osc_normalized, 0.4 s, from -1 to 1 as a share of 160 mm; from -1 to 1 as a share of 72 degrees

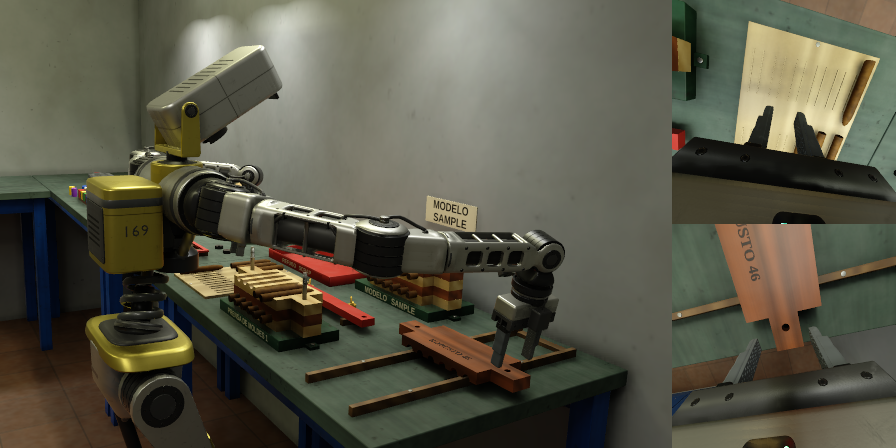R 490 -513 937, 0 20 -98, 100 0 0, 68. L 326 354 959, -19 0 -98, 0 100 0, 30. Base. Camera -403 -1316 1400, 52 83 -19, 85 -53 3

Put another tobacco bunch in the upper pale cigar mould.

[0.000, 0.000, 0.000, 0.000, 0.000, 0.000, -0.23, 0.268, 0.499, -0.186, -0.006, 0.003, 0.001, 0.45, 0.000, 0.000, 0.000]
